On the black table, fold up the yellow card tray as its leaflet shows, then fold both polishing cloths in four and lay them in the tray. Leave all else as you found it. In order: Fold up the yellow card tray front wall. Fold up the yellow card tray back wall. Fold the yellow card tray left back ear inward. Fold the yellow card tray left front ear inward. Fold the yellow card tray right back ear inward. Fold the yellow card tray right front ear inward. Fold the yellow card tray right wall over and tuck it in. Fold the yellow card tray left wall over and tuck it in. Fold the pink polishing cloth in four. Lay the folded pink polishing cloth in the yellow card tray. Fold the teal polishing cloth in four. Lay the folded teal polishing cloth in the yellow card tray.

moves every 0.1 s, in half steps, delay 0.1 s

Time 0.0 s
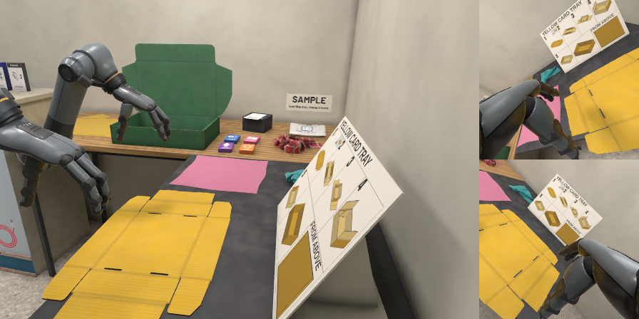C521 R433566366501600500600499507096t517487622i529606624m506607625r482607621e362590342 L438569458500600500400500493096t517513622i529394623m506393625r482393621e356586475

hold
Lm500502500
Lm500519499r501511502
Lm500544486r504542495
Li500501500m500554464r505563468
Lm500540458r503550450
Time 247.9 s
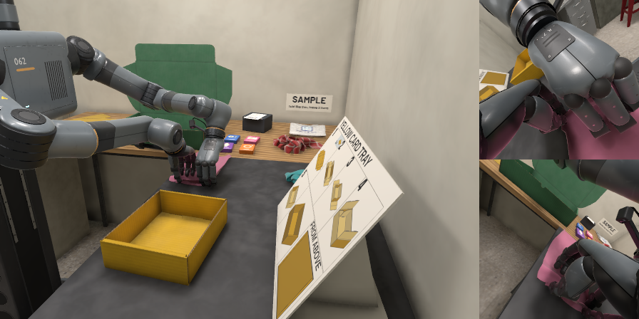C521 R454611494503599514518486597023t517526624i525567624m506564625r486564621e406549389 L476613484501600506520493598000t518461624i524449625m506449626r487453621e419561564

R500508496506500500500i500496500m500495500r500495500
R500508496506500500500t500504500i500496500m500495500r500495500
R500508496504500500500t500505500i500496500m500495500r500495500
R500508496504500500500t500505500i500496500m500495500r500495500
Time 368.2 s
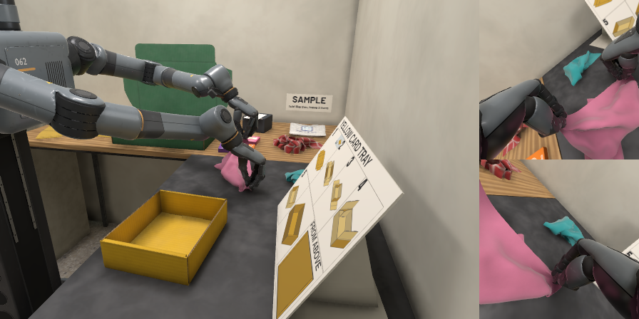C521 R510608478498600500600502507000t515541624i524549624m506551625r487548621e418544417 L507587525500600500402500518000t516464622i523454623m506451624r487452621e412541587

R489474496499510497500
R491474496499508497500
R493478497501506498500
R495486496501504498500
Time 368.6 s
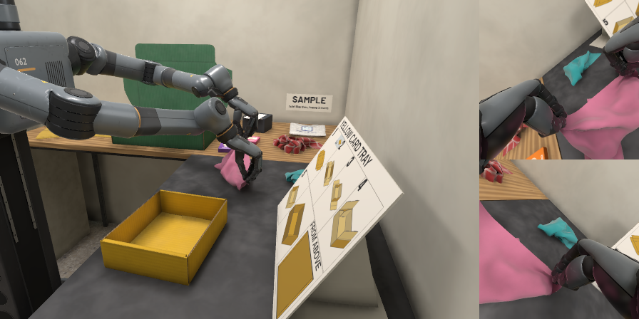C521 R508602477500600500600500501000t515541624i524549624m506551625r487548621e418543413 L507587525500600500402500518000t516464622i523454623m506451624r487452621e412541587

R496496499500502500500
hold
hold
hold
R496482499500502500500 L501486503
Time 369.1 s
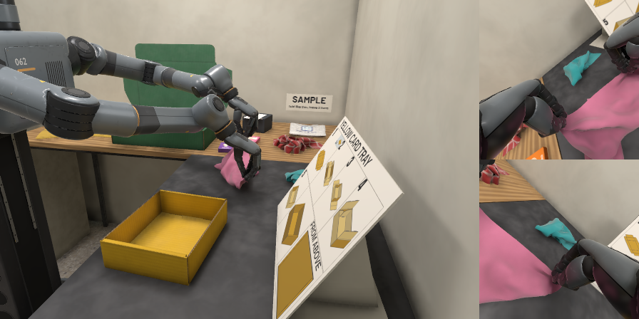C521 R507601477500600500600500499000t515541624i524549624m506551625r487548621e418543413 L508588525500600500402500518000t516464622i523454623m506451624r487452621e412541587

R493464495e504480484 L503472503
R492456493500502500500 L506464502
R492456493500502500500 L506466502
R492456493 L507466505
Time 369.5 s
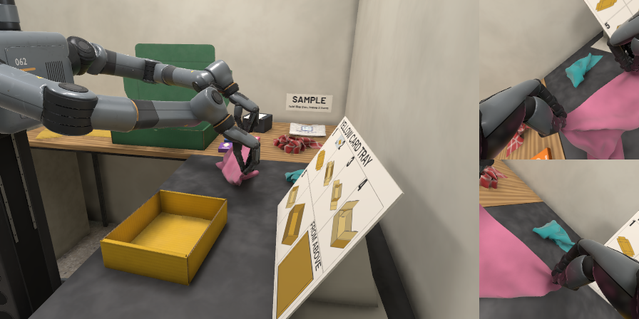C521 R506594476500600500600500498000t515541624i524549624m506551625r487548621e418539409 L508582526500600500402500518000t516464622i523454623m506451624r487452621e413538587

R493454495500502500500 L507464505e506480500
R495454496499504502500 L507464503e506478500
R495452496 L508464501
R496454494500502500500 L506464500
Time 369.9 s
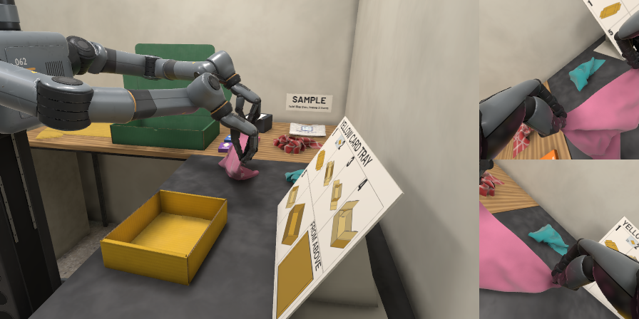C521 R505584475500600500600500496000t515541624i524549624m506551625r487548621e419535407 L510574527500600500402500518000t516464622i523454623m506451624r487452621e414534586

R498452495500504500500 L506462500
R498452495 L506464500
R499454497e502474494 L508464501
R501454496 L508464501
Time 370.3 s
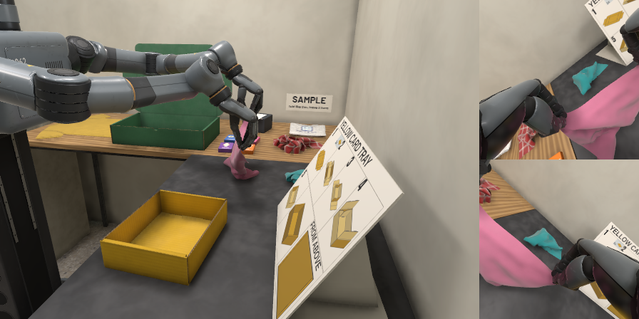C521 R504574473500600500600500494000t515541624i524549624m506551625r487548621e419531406 L512567527500600500402500518000t516464622i523454623m506451624r487452621e416532586

R502452494500502500500 L509464499
R500454496 L507464498
R501454498 L506464500
R501454498500502500500 L508464501
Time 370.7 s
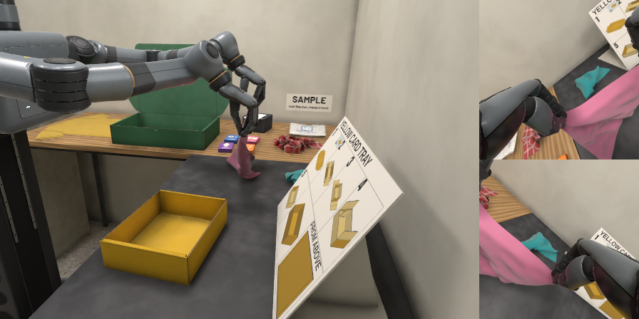C521 R504564473500600500600500493000t515541624i524549624m506551625r487548621e420527405 L513559527500600500402500518000t516464622i523454623m506451624r487452621e418529584

R501454496 L508466501
R501456496 L508466501
R501458496 L508466501
R503458497e503472503 L506468500
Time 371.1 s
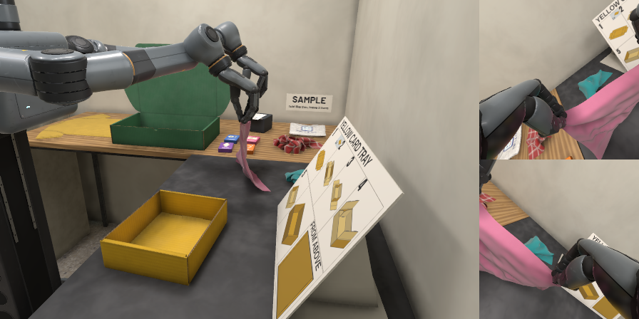C521 R504555472500600500600500492000t515541624i524549624m506551625r487548621e420523406 L515552527500600500402500518000t516464622i523454623m506451624r487452621e420527582

R503460497500502500500 L506468500
R503460497 L506470500
R503462499 L506472500
R504464500 L506472500
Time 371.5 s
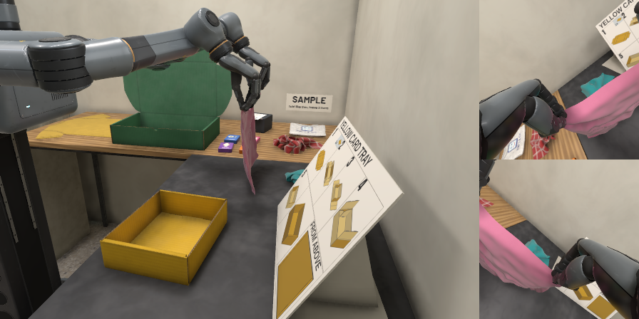C521 R505546471500600500600500492000t515541624i524549624m506551625r487548621e420518407 L517545527500600500402500518000t516464622i523454623m506451624r487452621e422525580

R505464498500502500500 L506474500
R503468497 L504474500
R503468499 L504476500
R504472500 L506476502
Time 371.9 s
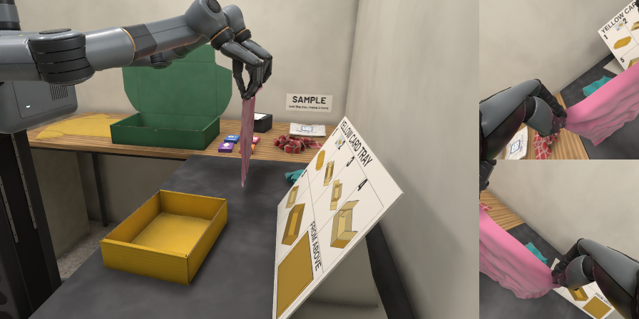C521 R506539471500600500600500491000t515541624i524549624m506551625r487548621e421514409 L518540527500600500402500518000t516464622i523454623m506451624r487452621e423523579

R504474500 L504482501
R502484501 L502488501
hold
hold
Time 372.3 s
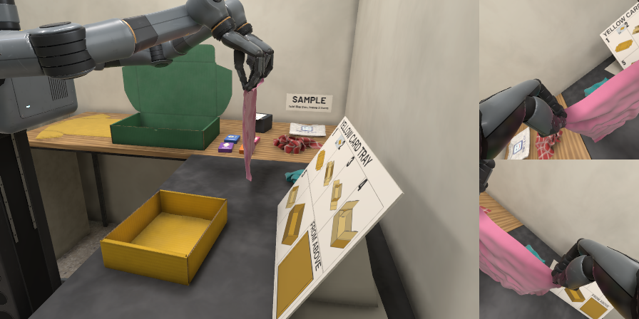C521 R507535471500600500600500491000t515541624i524549624m506551625r487548621e421512410 L519536527500600500402500518000t516464622i523454623m506451624r487452621e424522578

hold
hold
hold
L500500500
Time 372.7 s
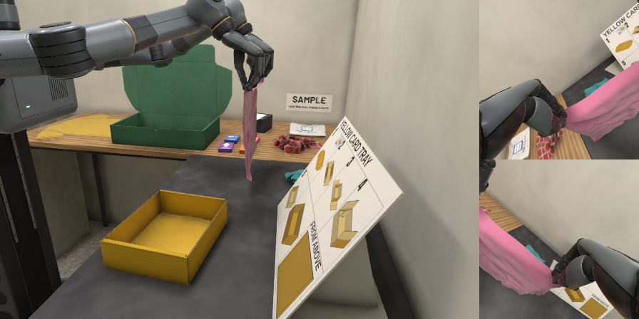C521 R507535471500600500600500491000t515541624i524549624m506551625r487548621e421513410 L519536527500600500402500518000t516464622i523454623m506451624r487452621e424522578

hold
hold
hold
hold
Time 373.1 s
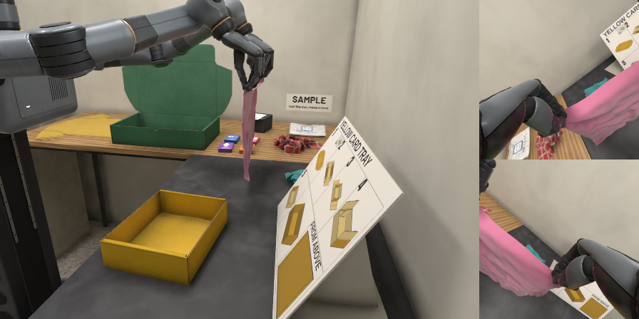C521 R507535471500600500600500491000t515541624i524549624m506551625r487548621e421513410 L519536527500600500402500518000t516464622i523454623m506451624r487452621e424522578

hold
hold
hold
hold
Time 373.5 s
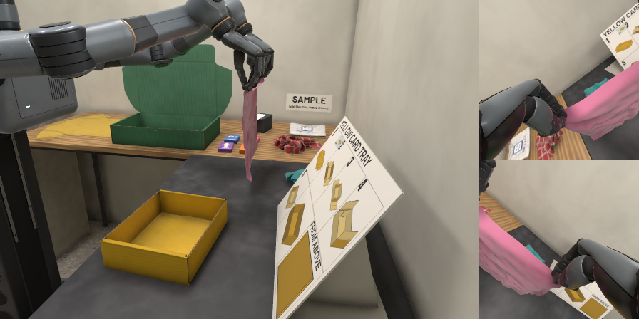C521 R507535471500600500600500491000t515541624i524549624m506551625r487548621e421513410 L519536527500600500402500518000t516464622i523454623m506451624r487452621e424522578

hold
hold
hold
hold
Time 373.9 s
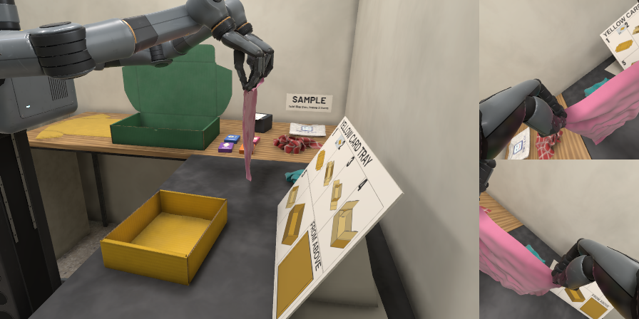C521 R507535471500600500600500491000t515541624i524549624m506551625r487548621e421513410 L519536527500600500402500518000t516464622i523454623m506451624r487452621e424522578

hold
hold
hold
hold
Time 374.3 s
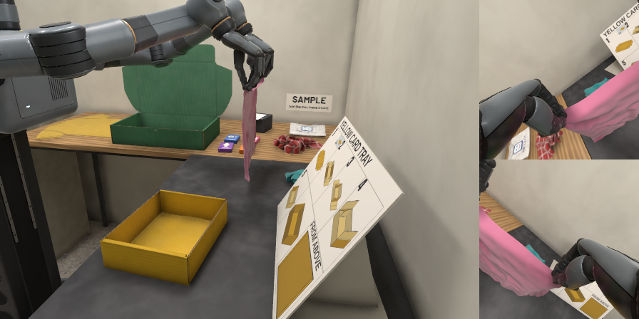C521 R507535471500600500600500491000t515541624i524549624m506551625r487548621e421513410 L519536527500600500402500518000t516464622i523454623m506451624r487452621e424522578

hold
hold
hold
hold
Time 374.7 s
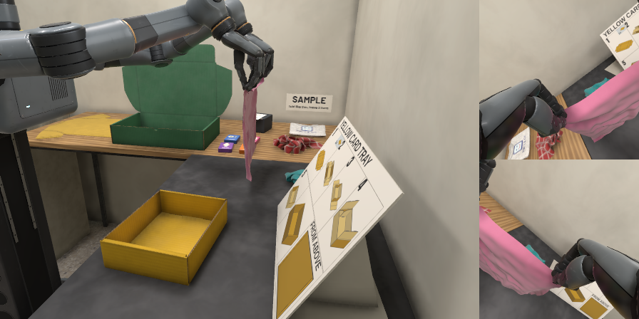C521 R507535471500600500600500491000t515541624i524549624m506551625r487548621e421513410 L519536527500600500402500518000t516464622i523454623m506451624r487452621e424522578

hold
hold
R508500496 L509500499
R516500491 L518500498
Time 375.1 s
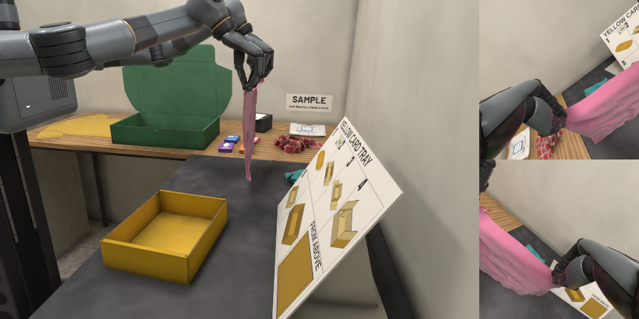C521 R507535471500600500600500491000t515541624i524549624m506551625r487548621e421513410 L519536527500600500402500518000t516464622i523454623m506451624r487452621e424522577

R523502489 L526502499
R528504489 L530504499
R530506490 L530506499
R529506492 L530508499
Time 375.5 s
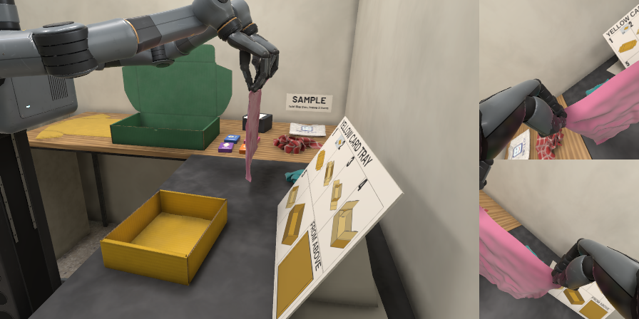C521 R512536469500600500600500491000t515541624i524549624m506551625r487548621e422512413 L525537527499600500402499518000t516464622i523454623m506451624r487452621e428521573

R529508492 L529508496
R528510493 L529510496
R526514493 L527514497
R524516494t502501500i500502500m500502500r500504500 L523516496
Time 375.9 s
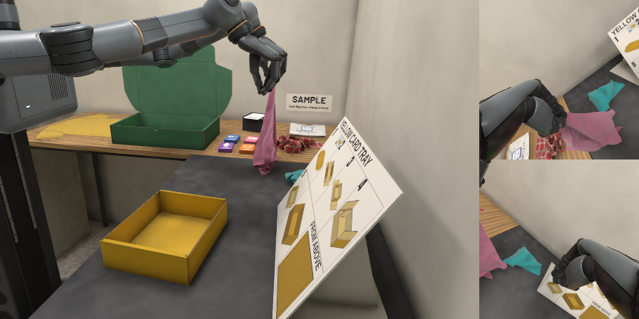C521 R519538467500600500600500491000t515541624i524549624m506549625r487548621e422512418 L531539527499600500402499518000t516464622i523454623m506451624r487452621e431521567

R519516494 L518516496
R514514497t502503499i500500499m500501499 L516514497
R507508498t501505498i500498499m500499499
Rt501504499
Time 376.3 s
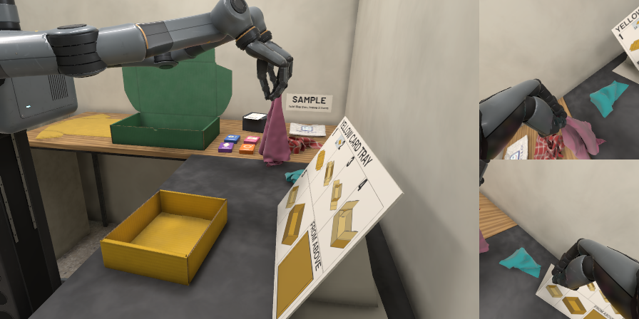C521 R522541467500600500600500491000t516541624i524552625m506551625r487551621e423513421 L535543526499600500402499518000t516464622i523454623m506451624r487452621e432522564

Rt501504499
hold
L500500500
hold
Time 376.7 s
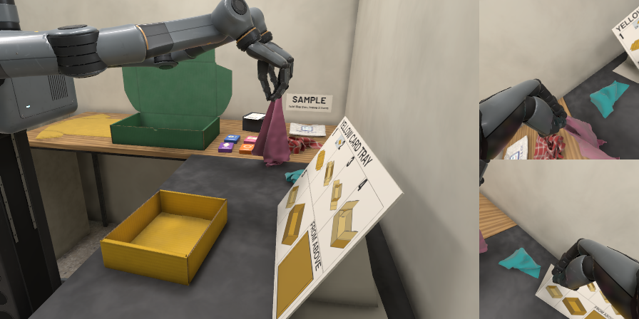C521 R522541467500600500600500491000t516542624i524552625m506551624r487552621e423513421 L535543526500600500402500518000t516464622i523454623m506451624r487452621e432522564

hold
hold
hold
Rt501503499
